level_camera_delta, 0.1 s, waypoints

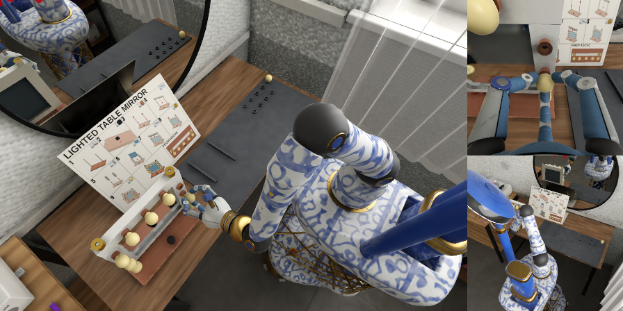R -130 754 291, -77 34 55, 64 47 60, 25, tips 0 -21 146, 18 10 145, -18 11 145. Base. Camera 905, 0 86 51, 100 0 0

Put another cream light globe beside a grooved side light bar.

R498498501503500502485t500508496i488494494m510495496 B500500500
